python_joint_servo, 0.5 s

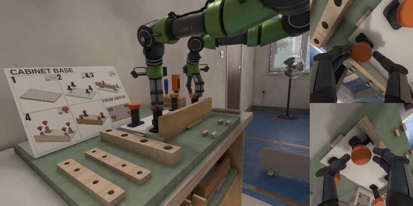R joints -10 30 61 -23 -70 -131, 669 -140 958, -13 8 -99, -81 57 15, 53, tips 0 -36 146, 12 35 147, -12 35 147. L joints -4 30 62 23 -70 131, 668 150 957, -10 11 -99, 64 -75 -15, 53, tips 0 36 145, 12 -35 146, -12 -35 147. Torso joints 782. Base. Camera 287 613 1077, 63 -75 -18, -77 -64 -6
right.servo_j([-0.181, 0.530, 1.069, -0.405, -1.222, -2.286])
right.gripper.move(0.053)
right.move_thumb(0.000, -0.036, 0.146)
right.move_index(0.012, 0.035, 0.147)
right.move_middle(-0.012, 0.035, 0.147)
left.servo_j([-0.077, 0.522, 1.080, 0.404, -1.222, 2.290])
left.gripper.move(0.053)
left.move_thumb(0.000, 0.036, 0.145)
left.move_index(0.012, -0.035, 0.146)
left.move_middle(-0.012, -0.035, 0.147)
torso.move(0.782)
base.move(0.000, 0.000, 0.000)

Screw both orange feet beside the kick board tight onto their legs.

right.servo_j([-0.150, 0.492, 1.129, -0.117, -1.073, -2.929])
right.gripper.move(0.054)
left.servo_j([-0.109, 0.483, 1.142, 0.107, -1.071, 2.934])
left.gripper.move(0.054)
